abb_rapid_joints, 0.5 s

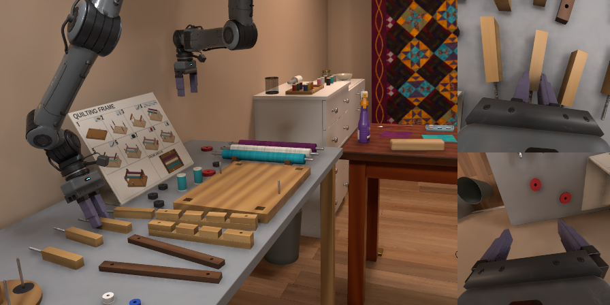R joints -1 -1 28 95 4 -94 -31, 380 -430 1036, 0 0 -100, 0 100 0, 94. L joints 10 25 -32 42 -59 -47 66, 212 342 819, -42 2 -91, 3 100 0, 21. Torso joints 747. Base. Camera -554 1149 1262, 42 -87 -26, -90 -42 -6
T_ROB_R: MoveAbsJ [-1.1,-0.5,27.7,95.3,3.6,-94.2,-31.3], vmax, fine, tool0;
T_ROB_R: g_MoveTo 94.0;
T_ROB_L: MoveAbsJ [10.0,24.7,-31.7,41.8,-59.2,-47.5,65.6], vmax, fine, tool0;
T_ROB_L: g_MoveTo 20.9;
Set_torso [747.2];
Set_base [0.0,0.0,0.0];

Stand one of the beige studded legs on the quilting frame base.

T_ROB_L: MoveAbsJ [-3.5,31.9,-28.6,74.1,-66.1,-48.1,74.5], vmax, fine, tool0;
T_ROB_L: g_MoveTo 0.0;
